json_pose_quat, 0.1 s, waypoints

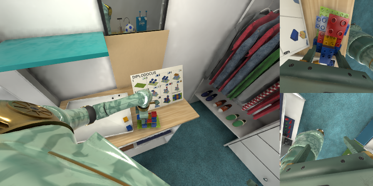R 247 -329 -4, 0 0 -100, 0 -100 0, 110. L 384 182 77, 0 0 -100, -82 -58 0, 62. Base. Head 31 47. Camera 112 41 645, 58 35 -73, 51 -86 0
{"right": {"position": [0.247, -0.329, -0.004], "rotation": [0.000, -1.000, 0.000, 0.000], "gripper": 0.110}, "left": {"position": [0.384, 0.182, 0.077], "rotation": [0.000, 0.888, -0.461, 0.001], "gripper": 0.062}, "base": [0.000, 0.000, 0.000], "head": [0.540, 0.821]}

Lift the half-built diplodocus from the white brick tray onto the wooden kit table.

{"right": {"position": [0.246, -0.329, -0.004]}, "left": {"position": [0.384, 0.182, 0.071], "rotation": [0.000, 0.886, -0.465, 0.002], "gripper": 0.052}, "head": [0.538, 0.821]}
